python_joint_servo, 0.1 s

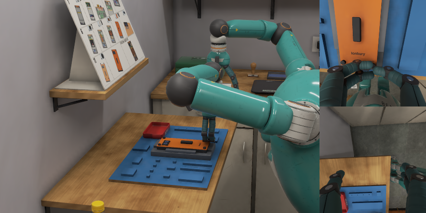R joints -19 116 67 115 -62 97 45, 377 -335 1030, 1 -1 -100, -100 0 -1, 126, tips 0 -75 146, 12 74 147, -12 74 147. L joints 128 47 -79 122 -73 86 12, 351 22 942, 1 5 -100, 1 -100 -5, 0, tips 0 9 128, 12 -8 129, -12 -4 128. Torso joints 394. Base. Camera 89 1681 1602, 24 -92 -30, -97 -25 -2
right.servo_j([-0.326, 2.028, 1.165, 2.007, -1.090, 1.699, 0.780])
right.gripper.move(0.126)
right.move_thumb(0.000, -0.075, 0.146)
right.move_index(0.012, 0.074, 0.147)
right.move_middle(-0.012, 0.074, 0.147)
left.servo_j([2.235, 0.818, -1.372, 2.123, -1.277, 1.509, 0.212])
left.gripper.move(0.000)
left.move_thumb(0.000, 0.009, 0.128)
left.move_index(0.012, -0.008, 0.129)
left.move_middle(-0.012, -0.004, 0.128)
torso.move(0.394)
base.move(0.000, 0.000, 0.000)

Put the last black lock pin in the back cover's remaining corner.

right.servo_j([-0.326, 2.030, 1.166, 2.006, -1.089, 1.699, 0.780])
left.servo_j([2.226, 0.820, -1.380, 2.124, -1.286, 1.506, 0.211])
left.move_thumb(0.000, 0.005, 0.127)
left.move_index(0.012, -0.004, 0.128)
left.move_middle(-0.012, -0.003, 0.128)
